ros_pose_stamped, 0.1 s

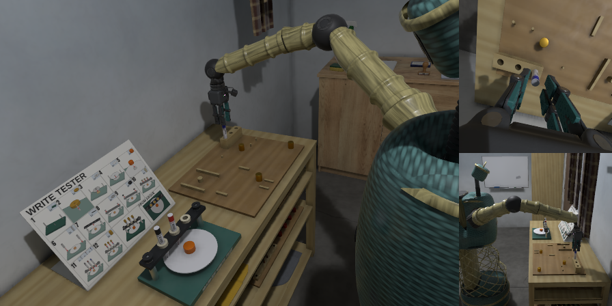R 901 -466 162, 0 0 -100, -1 100 0, 31. Base. Camera 105 595 794, 51 -68 -53, -84 -52 -13
pose: {position: {x: 0.9007, y: -0.4659, z: 0.1617}, orientation: {x: -0.007, y: 1.000, z: 0.002, w: 0.001}}
gripper: {position: 0.0308}
base: {forward: 0.0000, left: 0.0000, turn_left: 0.000}

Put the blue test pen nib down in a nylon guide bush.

pose: {position: {x: 0.9010, y: -0.4666, z: 0.1420}, orientation: {x: -0.007, y: 1.000, z: 0.004, w: 0.002}}
